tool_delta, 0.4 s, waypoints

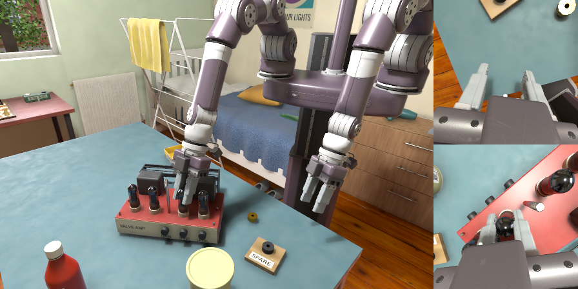R -88 448 572, -24 92 -32, -80 0 61, 24. L 266 465 573, -29 93 -24, -23 17 96, 50. Base. Camera 573, 0 45 89, 100 -1 0

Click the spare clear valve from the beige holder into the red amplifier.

R498500502500499500511 L502499501500500500500 B500500500
